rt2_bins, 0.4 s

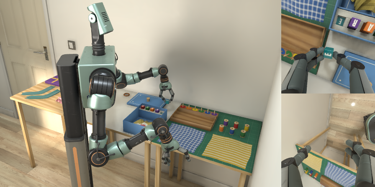R 433 -268 921, 42 0 -91, -85 34 -40, 92, tips 0 -55 146, 12 54 147, -12 54 147. L 499 383 928, 16 -13 -98, -93 32 -20, 20, tips 0 19 145, 12 -17 147, -12 -18 146. Base. Camera 148 -1288 1819, 8 89 -44, 100 -9 0

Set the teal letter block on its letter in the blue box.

0 128 128 128 128 128 128 69 128 128 128 128 128 128 128 128 128 119 117 129 129 128 185 245 128 128 128 128 128 128 128 128 128 128 128 128
